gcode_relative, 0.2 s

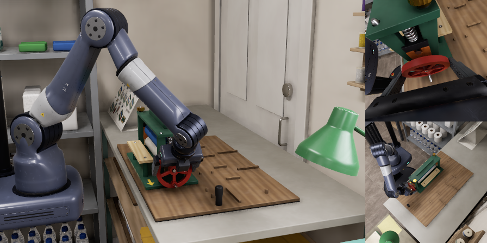R 435 -100 959, 0 70 -71, 100 0 0, 107. Base. Camera 110 -1284 1415, 28 93 -25, 96 -29 -1

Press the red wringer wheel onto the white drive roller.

G91 G1 X0.1 Y-4.9 Z0.0 A0.0 B0.0 C0.0 S97.5
M100 (base) 0.0 0.3 0.0
